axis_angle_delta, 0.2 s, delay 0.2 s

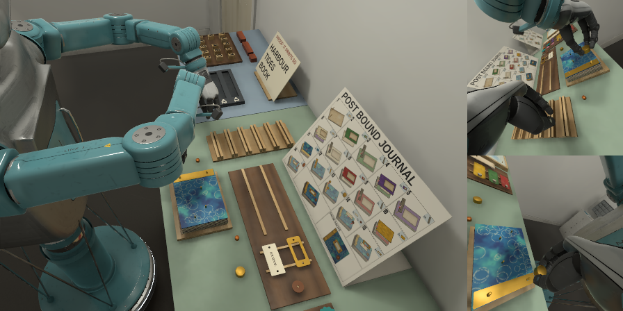R 419 -60 112, 4 3 -100, -78 -63 -5, 16, tips 16 32 125, 21 65 125, 4 61 125. L 539 117 127, 0 0 -100, -47 88 0, 5, tips 15 -37 124, 21 -57 126, 4 -57 125. Base. Camera 424 -648 781, 17 65 -74, 97 -25 1

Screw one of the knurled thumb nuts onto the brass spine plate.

right position: -0.1 0.1 -2.2; gripper: 0.2; thumb: 0.0 1.1 -0.3; index: 0.0 -0.6 -0.1; middle: 0.0 -0.6 -0.2
left position: -0.1 0.0 0.0; gripper: 0.4; thumb: 0.0 0.0 0.0; index: 0.0 0.0 0.0; middle: 0.0 0.0 0.0
base: 0.0 0.0 0.0
